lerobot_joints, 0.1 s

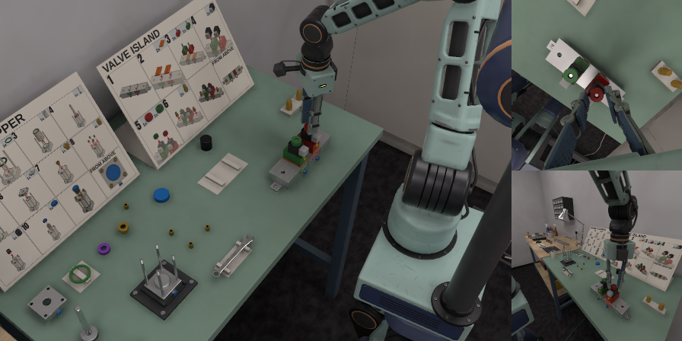R joints 82 30 59 119 -34 49 -49, 371 -223 121, 0 0 -100, 72 -69 0, 32. Torso joints 431. Base. Camera 8 765 1115, 31 -59 -75, -89 -46 0
{"j1.pos": 81.6, "j2.pos": 30.3, "j3.pos": 58.5, "j4.pos": 119.2, "j5.pos": -34.4, "j6.pos": 49.2, "j7.pos": -48.9, "grip.pos": 23, "t1.pos": 430.6, "forward.pos": 0.0, "left.pos": 0.0, "turn_left.pos": 0.0}

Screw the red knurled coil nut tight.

{"j1.pos": 85.7, "j2.pos": 34.3, "j3.pos": 64.8, "j4.pos": 119.2, "j5.pos": -40.0, "j6.pos": 52.1, "j7.pos": -71.4, "grip.pos": 23, "t1.pos": 429.4, "forward.pos": -0.1, "left.pos": 0.0, "turn_left.pos": 0.0}
